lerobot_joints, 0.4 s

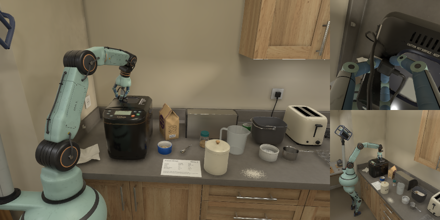R joints 20 20 76 22 79 77, 529 -97 311, 13 31 -94, -16 -93 -33, 24, tips 0 -19 146, 20 8 147, -17 10 146. Torso joints 313. Base. Camera -655 -469 699, 93 7 -37, 7 -100 -1
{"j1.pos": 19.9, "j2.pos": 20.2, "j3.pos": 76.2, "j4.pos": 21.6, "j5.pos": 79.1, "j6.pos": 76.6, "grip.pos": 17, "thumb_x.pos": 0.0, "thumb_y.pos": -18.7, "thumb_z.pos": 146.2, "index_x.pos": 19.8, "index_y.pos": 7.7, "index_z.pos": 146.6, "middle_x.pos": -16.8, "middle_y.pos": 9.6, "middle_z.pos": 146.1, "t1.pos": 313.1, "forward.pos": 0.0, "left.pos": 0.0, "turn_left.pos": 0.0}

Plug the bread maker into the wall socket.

{"j1.pos": 27.3, "j2.pos": 22.8, "j3.pos": 78.5, "j4.pos": 38.9, "j5.pos": 82.9, "j6.pos": 66.7, "grip.pos": 6, "thumb_x.pos": 0.0, "thumb_y.pos": -13.4, "thumb_z.pos": 143.4, "index_x.pos": 8.2, "index_y.pos": 5.2, "index_z.pos": 142.7, "middle_x.pos": -8.5, "middle_y.pos": 4.4, "middle_z.pos": 142.7, "t1.pos": 312.9, "forward.pos": -0.1, "left.pos": -0.1, "turn_left.pos": 0.0}
